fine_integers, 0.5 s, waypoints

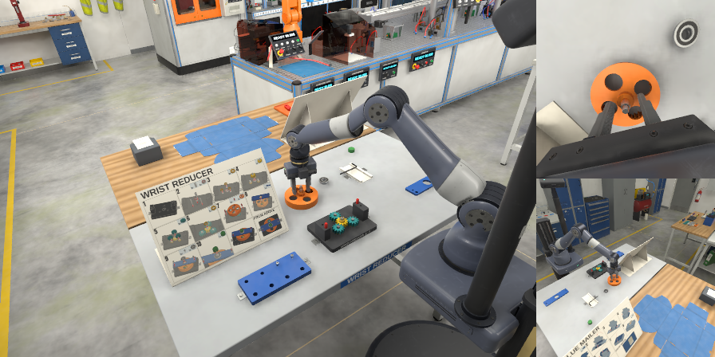R 606 210 49, 0 -1 -100, -26 -97 1, 44. Base. Camera -298 797 834, 74 -37 -56, -49 -87 -8
60589,21039,4870,31085,-4070,-34,4375,0,0,0

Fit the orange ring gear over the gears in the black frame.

60565,21065,3988,31095,-4068,-5,375,2,3,0
